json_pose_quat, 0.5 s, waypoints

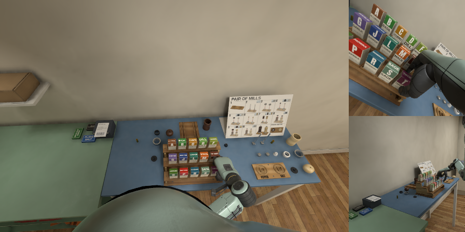R 305 -342 121, 18 -5 -98, 94 -28 18, 32, tips 19 21 149, 19 92 150, 8 52 89, -13 48 79. Base. Head -21 50. Camera 102 -27 940, 60 -22 -77, -35 -94 0
{"arm": {"position": [0.305, -0.342, 0.121], "rotation": [0.074, 0.799, 0.595, 0.056], "gripper": 0.032, "thumb": [0.019, 0.021, 0.149], "index": [0.019, 0.092, 0.150], "middle": [0.008, 0.052, 0.089], "ring": [-0.013, 0.048, 0.079]}, "base": [0.000, 0.000, 0.000], "head": [-0.360, 0.879]}

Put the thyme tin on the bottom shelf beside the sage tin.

{"arm": {"position": [0.302, -0.341, 0.130], "index": [0.019, 0.091, 0.150], "middle": [0.007, 0.053, 0.089]}, "head": [-0.358, 0.879]}
